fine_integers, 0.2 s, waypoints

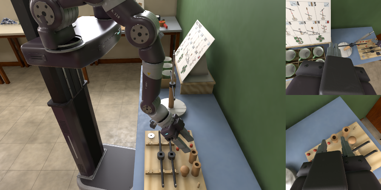R 493 -209 103, 68 -14 -72, -20 -98 0, 48. L 311 285 369, 77 -9 -63, -11 -99 0, 4. Base. Camera 446 -699 686, -20 79 -58, 97 22 -4
49330,-20940,10303,28317,-2824,11500,4774,31111,28528,36896,27884,-1483,13251,408,0,0,0

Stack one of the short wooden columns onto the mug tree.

49329,-20939,10290,28364,-2853,11448,4774,31118,28540,36890,27879,-1482,13253,704,-25,-3,3
